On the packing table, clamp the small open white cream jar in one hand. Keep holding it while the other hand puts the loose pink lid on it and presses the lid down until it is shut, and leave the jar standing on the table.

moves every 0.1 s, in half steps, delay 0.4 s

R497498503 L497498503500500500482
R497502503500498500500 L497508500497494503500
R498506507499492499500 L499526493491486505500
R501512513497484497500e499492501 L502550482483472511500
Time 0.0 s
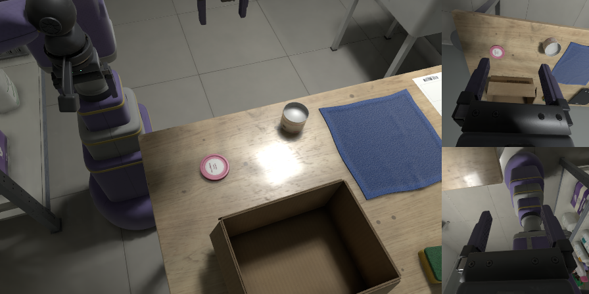C559 R441623350500600500404500471068e386588346 L500605386500600500596500529068e498572441

R504520519496476496500e501492501 L504574472475458518500
R505528523496468496500 L503590459473454518500
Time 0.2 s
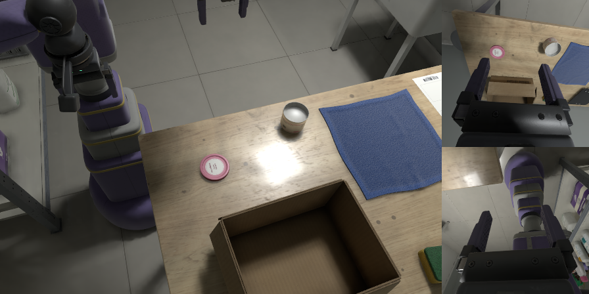C559 R441623350500600500404500470068e386588346 L501606386499600499595501530067e499572441

R506530524496466496500 L503594451475456515500
R505530523495464494500 L504594446481458509500
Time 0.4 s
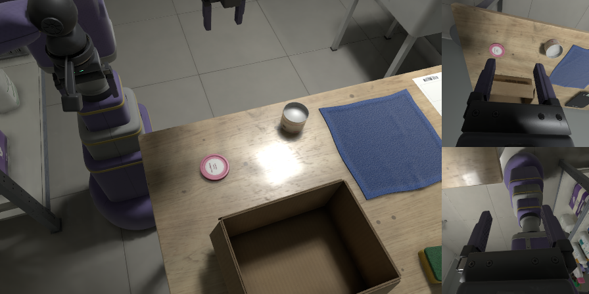C559 R441624351500600499406500467068e386588346 L501610384497600495593505536050e499574441

R504530524495464494500 L505590441486462505500
R505530526495464494500 L508586435493466501500
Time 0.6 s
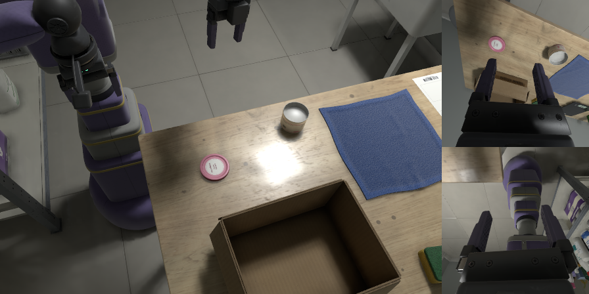C559 R442627353502600498410501457068e385587346 L502619380491598484585516551050e502583443

R508532526495464494500 L508584432499472496500
R508532526496464496500 L506580428506476492500
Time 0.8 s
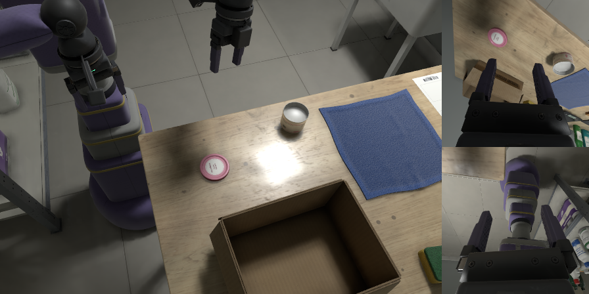C559 R443631356505600496419502442068e386590346 L503633373490596473572526565050e504589442

R506530527496464496500 L504576422513482488500
R505528526495466494500 L502570421519488482500
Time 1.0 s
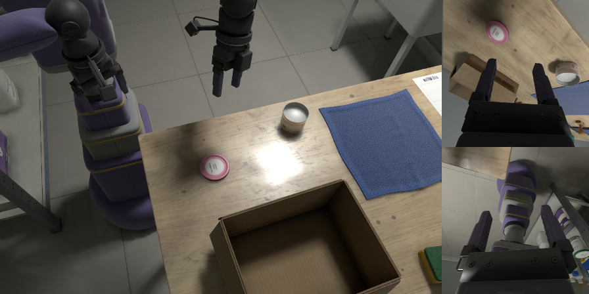C559 R444635359508600494428502431068e386592346 L504642365493595469563529573050e506601436

R505526523495468494500 L501562422523492478500
R505522520496474496500 L501548436523496481500
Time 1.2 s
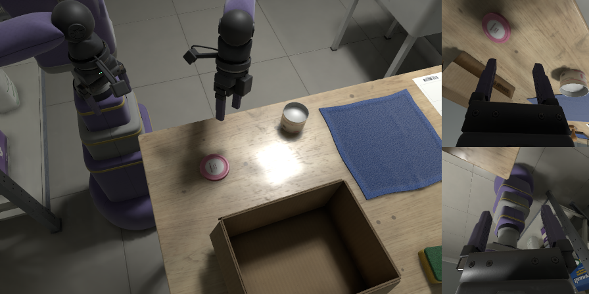C559 R445639362510599494438502421068e387594346 L505652357497595470556526579050e504614427

R502514514499484499500 L501530458517500486500
R498506510500492500500 L501514480509500492500
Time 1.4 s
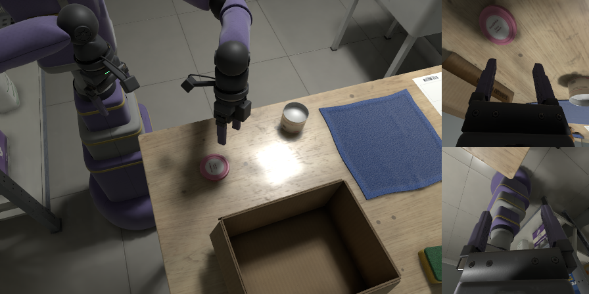C559 R446642364513599493449501414068e388596346 L505660347504597477554517583050e500622414

L500504497
L498500504
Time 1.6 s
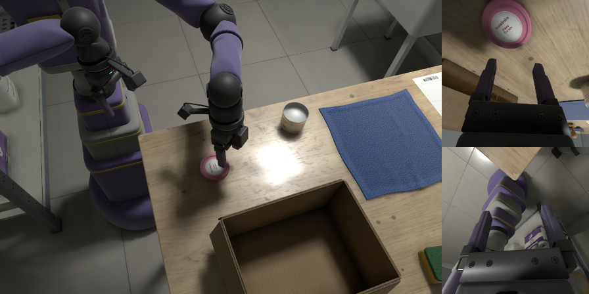C559 R447645366516599493459500409068e388597346 L506666339511598487553505585050e495624402

R499498501
hold
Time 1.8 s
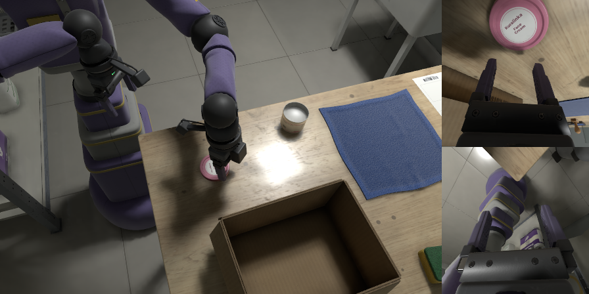C559 R447646367516599494461500408068e389598346 L506668336514599490554501584050e493624399

hold
hold
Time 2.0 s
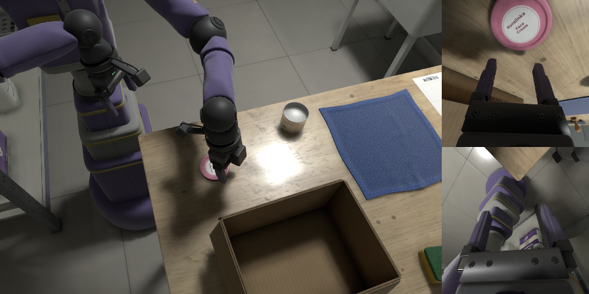C559 R447646367516599494462500407068e389598347 L506668336515598491553500585050e492624397

hold
R494498503 L496496507
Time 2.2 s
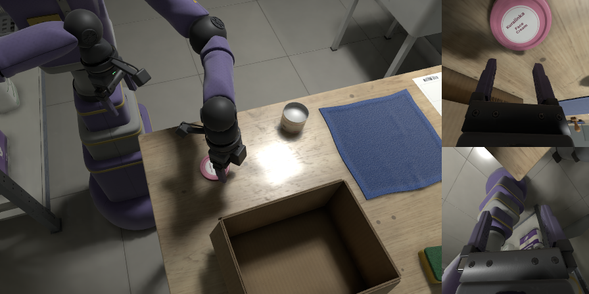C559 R447646367516599494462500408068e389598347 L506668336515598491553500585050e492624397

hold
R496498504
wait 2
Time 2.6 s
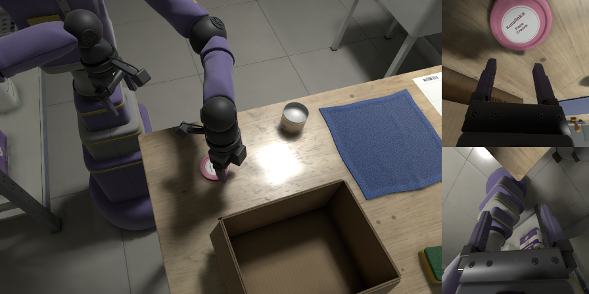C559 R447646367516599494462500408068e389598346 L506668336515598491553500585050e492624397

L496510501
L496524501
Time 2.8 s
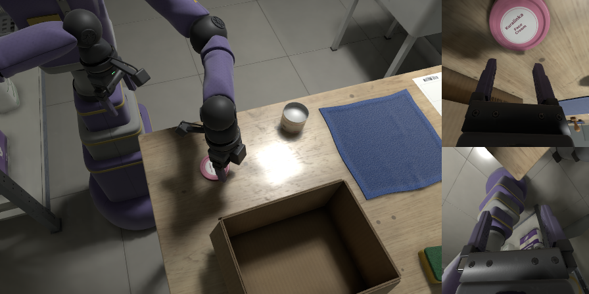C559 R447646367516599494462500408068e389598346 L506668337515598491553500585050e492624398

L490530507501500501500
L477528513503500503500
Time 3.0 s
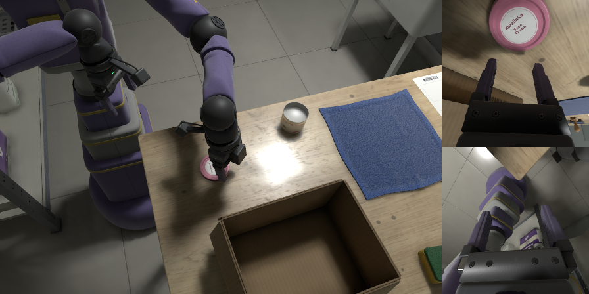C559 R447646367516599494462500408068e389598346 L506668337515598491553500585050e492624398

L457518527504500504500
L442504538504500507500
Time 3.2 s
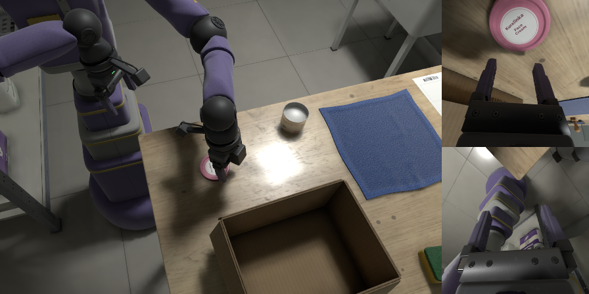C559 R447646367516599494462500408068e389598346 L506670337515598491553500585050e492625397

L436498543504500507500
L435498542505500509500
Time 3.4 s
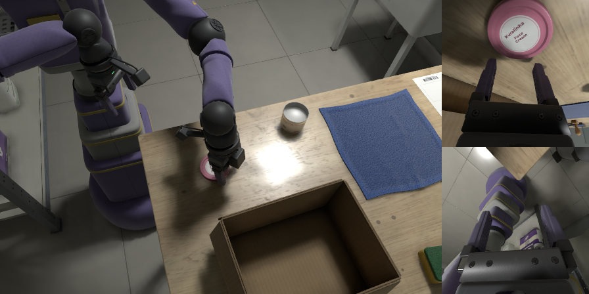C559 R447646367516599494462500408068e389598346 L504673337514599491553500585050e491627398

L437498541505500509500e504506516
L442490538505500509500
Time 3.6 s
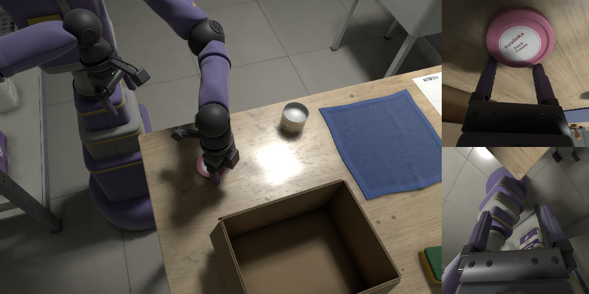C559 R447646367516599494462500408068e389598346 L499675340512599493553500585050e492629401

L468460522505500509500
L497434503505500509500
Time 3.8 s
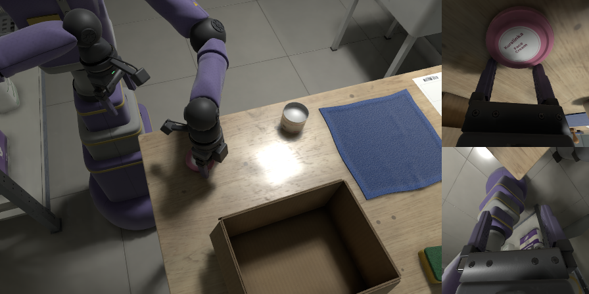C559 R447646368516599494462500408068e389598346 L492675345509599494553500585050e492631405

L506440495505500506500e508470476
L504458496504500504500e508472482
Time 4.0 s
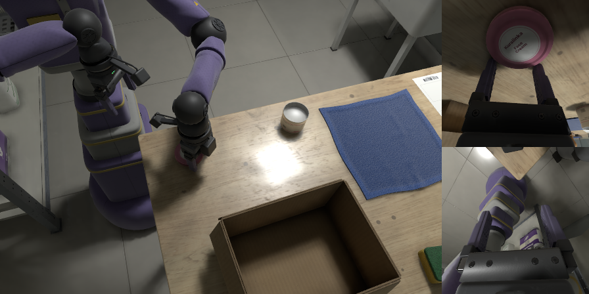C559 R447646367516599494462500408068e389598346 L486675349506600496553500585050e493631407

L503476500e505482490
hold
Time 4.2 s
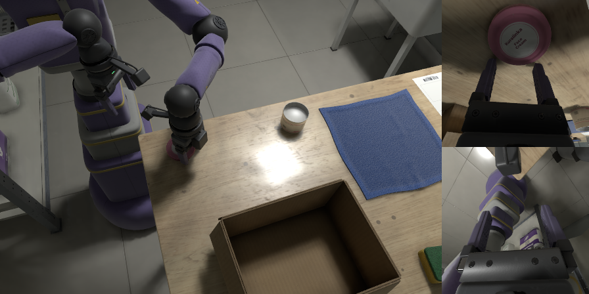C559 R447646368516599494462500408068e389598346 L484669351503600498553500585050e494629406

hold
hold
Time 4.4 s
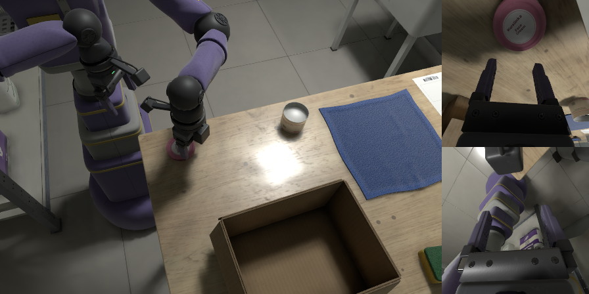C559 R447646367516599494462500408068e389598346 L484665350501600499553500585050e495627404

hold
hold
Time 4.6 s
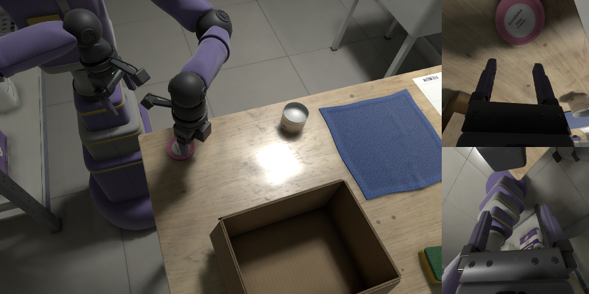C559 R447646367516599494462500408068e389598346 L485662350500600500553500585050e495624404

L497498500
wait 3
R499500501 L511498503497492506518
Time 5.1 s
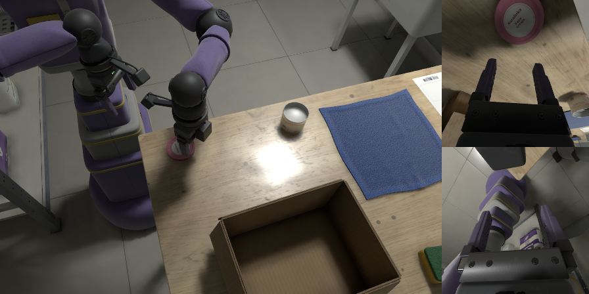C559 R447646367516599494462500408068e389598346 L485662350500600500553500585050e495624404

R500502500 L528500504494482511500
R504506499 L551502507488470519500
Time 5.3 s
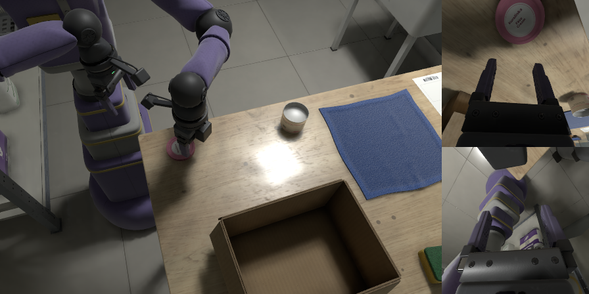C559 R447646367516599494462500408068e389598346 L485662349500600500553500585050e495624404

R506508497 L568502508484460526500
R509510497499500499500 L575500509482454528500
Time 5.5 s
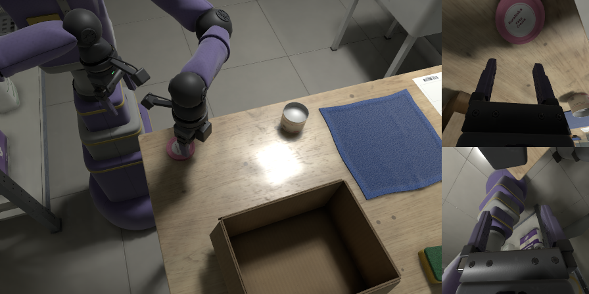C559 R447646367516599494462500408068e389598347 L486662349498600499551501586053e496624404

R510512496 L572500512482452528500
R513516493 L569498515481452529500
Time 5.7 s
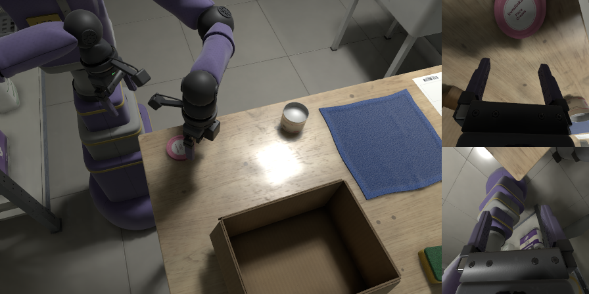C559 R448647367516599494462500408068e389598347 L492662350491599495541508591068e498624408

R517520492 L565498516481452526500
R520522492 L560498520481452526500
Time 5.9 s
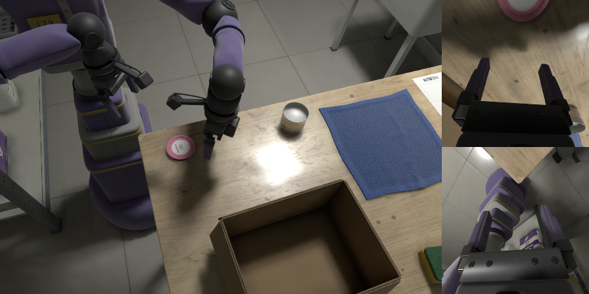C559 R449647367516599494462500408068e390599347 L498663350484598488528516595068e499623411

R520522492 L557498523482452528500
R522522491 L553498527482452528500
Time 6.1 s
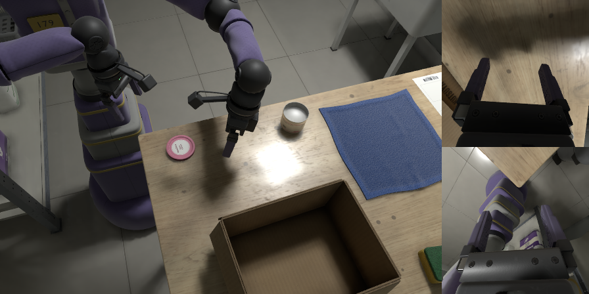C559 R451650366516598493462500408068e391600347 L509663352474593475503527596068e501622417

R522524491 L549496528481452526500
R522524491 L546496531481452526500
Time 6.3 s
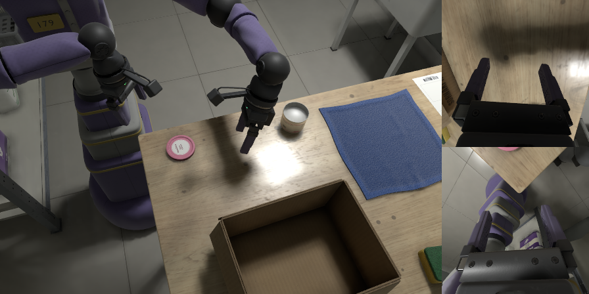C559 R453652365516598494462500407068e393602348 L516663354471588463482533593068e501622421

R522524491 L541496535484452526500
R522522491 L537496539484452526500
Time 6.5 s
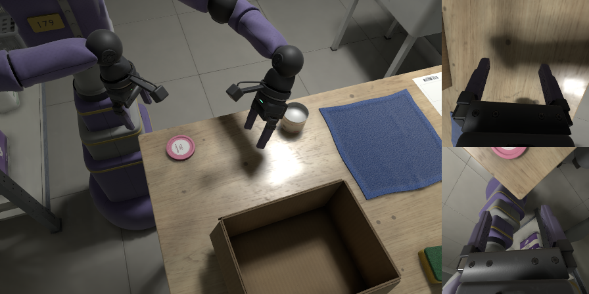C559 R455654364516598493462500408068e394602349 L521663356469583454466535587068e501622422

R522522491 L534496542482452528500
R520522492 L528494545482452528500
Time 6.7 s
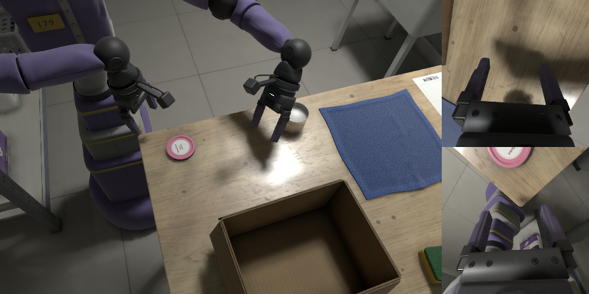C559 R458657363516598493462500407068e396604350 L527662359470576442447537576068e501622426

R517520492 L524494546484450526500
R514516495499500499500 L521494552484450526500
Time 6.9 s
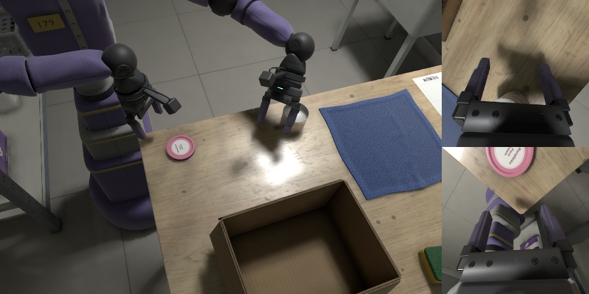C559 R462661361516598493462500408068e399606352 L533662364476567430426534558068e501623433

R510512496 L518496554484452526500
R507510496 L515496557482450525500e469516554
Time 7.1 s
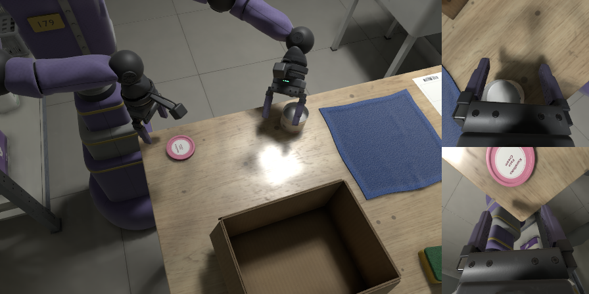C559 R464663360516599494462500407068e400607353 L536662367481562424416530546068e500624435

R506508497 L512494560484452524500e464512553
R503504500 L508494550488462519500
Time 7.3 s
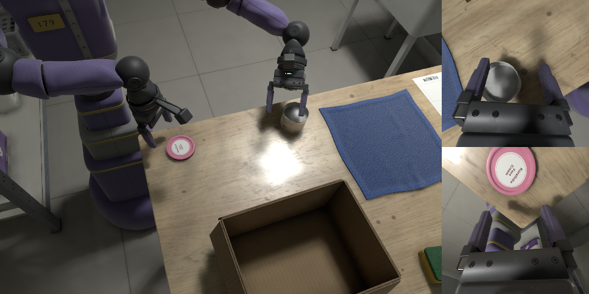C559 R467666359516598493462500407068e403609355 L540661374493553416405521522068e496627444

R500502500 L502496534491474514500
R500502500 L499498517496486507500
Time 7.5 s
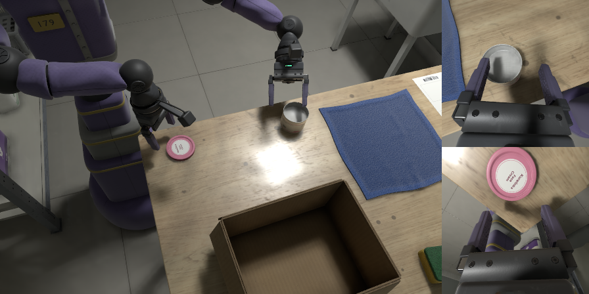C559 R468667359516598493462500407068e404610356 L542661379501549413401514507068e494628447

L497498506
hold
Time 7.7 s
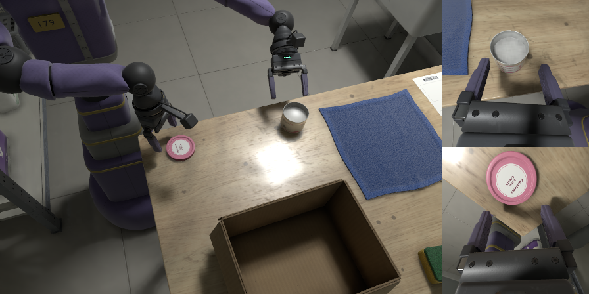C559 R469668358516598493462500407068e405610357 L544660385512544411401505489068e490629454

hold
hold
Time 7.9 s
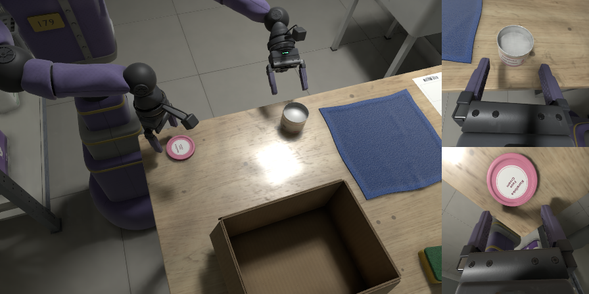C559 R469668358516598493462500407068e406611357 L544660389519542411402500480068e487630458

hold
R496506501 L499512490
R499514501 L501528477
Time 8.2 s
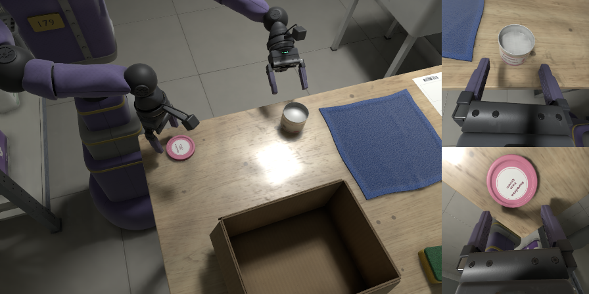C559 R469668358516598493462500407068e406611358 L544660388519542411402500479068e486630458

R501522501 L502538465
R503526500 L504544458
R504520499 L505532459
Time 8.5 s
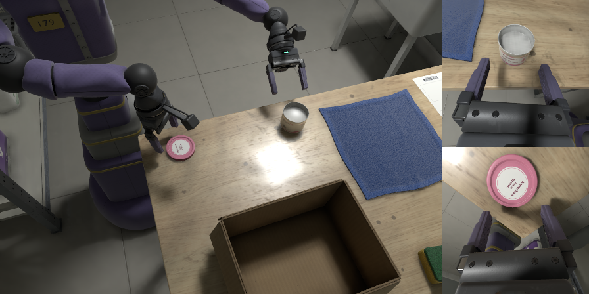C559 R469669358516598493462500407068e406611358 L544662388519542411402500480068e487631457

R507510499500500500500 L504516463500500500500
R507502499 L502506470
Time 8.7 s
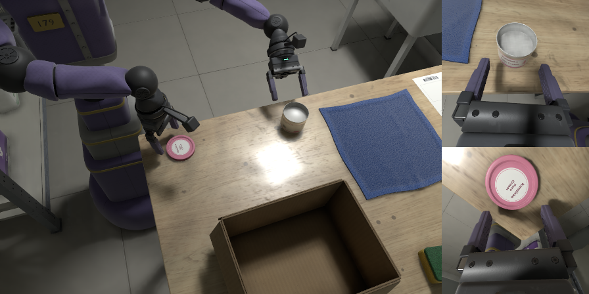C559 R469671358516598493462500407068e406612358 L545665385519542411402500480068e487632455

R506500497 L501502475
L499498487
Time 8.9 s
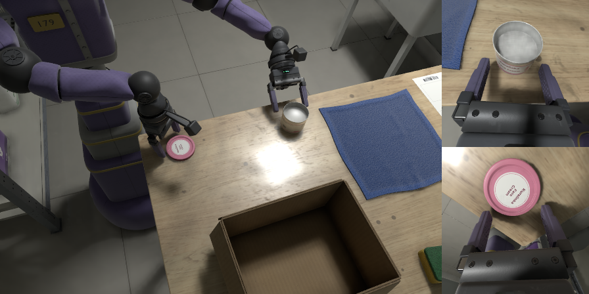C559 R470674358516598493462500407068e407613359 L546670380518542411402500480068e489634449

L497496497
hold
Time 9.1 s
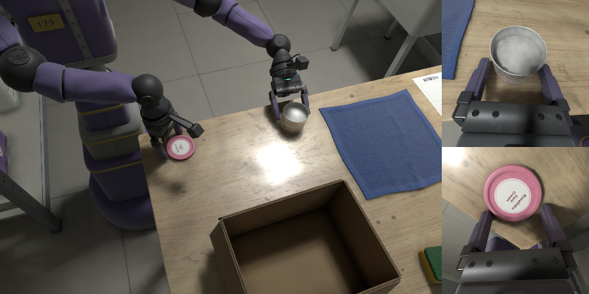C559 R472675357516598493462500407068e409614362 L547672375518542411402500480068e490636443

hold
hold
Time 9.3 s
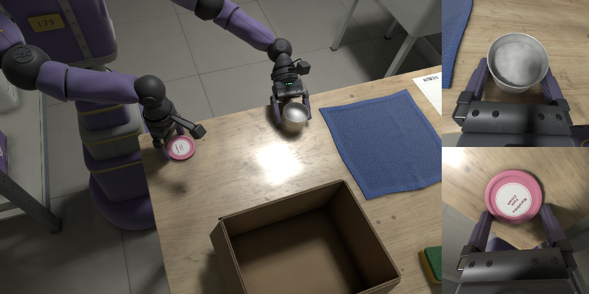C559 R473675357516598493462500407068e410614362 L547672373518542411402500480068e491636441

hold
L494498503
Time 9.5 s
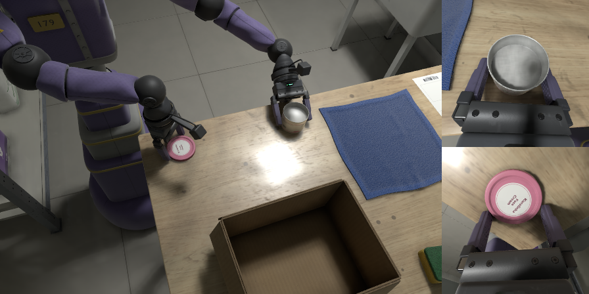C559 R473675357516598493462500407068e410614362 L547672373518542411402500480068e491636441

hold
L494496503
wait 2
R496498501500500500496 L497496503500500500496
hold
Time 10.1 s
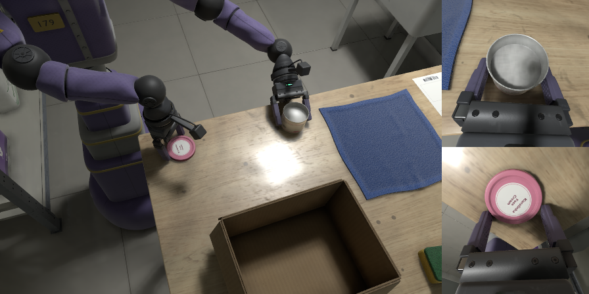C559 R473675357516598493462500407068e410614362 L547672373518542411402500480068e491636441

hold
L496496501500500500496
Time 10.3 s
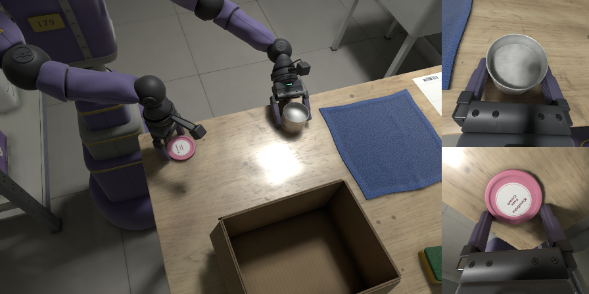C559 R473675357516598493462500407068e410614362 L547672373518542411402500480068e491636442

hold
L496498501500500500496
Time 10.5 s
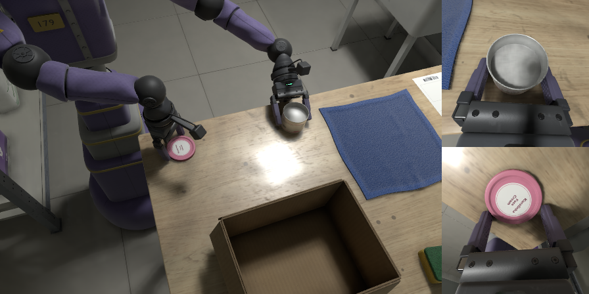C559 R473675357516598493462500407068e410614362 L547672373518542411402500480064e491636442

hold
hold
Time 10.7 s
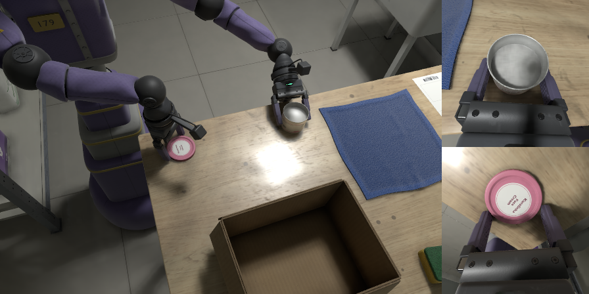C559 R473675357516598493462500407068e410614362 L547672373518543411402500480062e491636442

hold
hold
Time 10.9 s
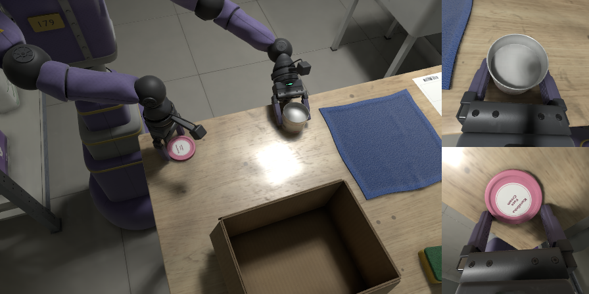C559 R473675357516598493462500407068e410614362 L547672373518543411402500480062e491636442

R496492504 L484488498500506500500
R496488504 L468480495500514500500
R497480503 L441480487499526499500
R498472504 L416486480499540499500
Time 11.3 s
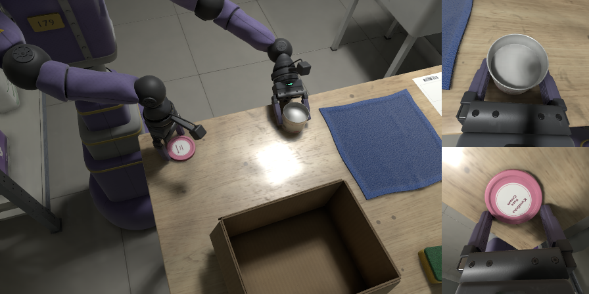C559 R473675357516598493462500407067e410614362 L547672373518542411402500480062e491636441

R497464506 L402490477499546501500
R498458507 L397494476499550501500
